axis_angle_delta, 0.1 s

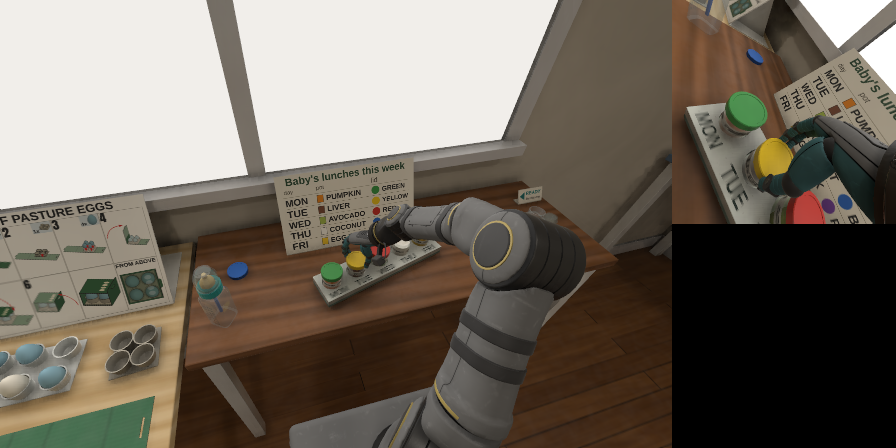R 516 -41 74, 0 0 -100, 80 60 0, 50, tips 14 9 105, 20 72 105, 6 72 105. Base. Camera 19 139 698, 71 -17 -69, -24 -97 0

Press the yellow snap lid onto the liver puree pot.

position: -0.1 0.0 -1.0; rotation: 0.23 0.97 0.11 0.2; gripper: 3.4; thumb: 0.4 4.4 -1.6; index: -0.2 -2.5 -0.5; middle: -0.1 -2.2 -0.6
base: 0.0 0.0 0.0
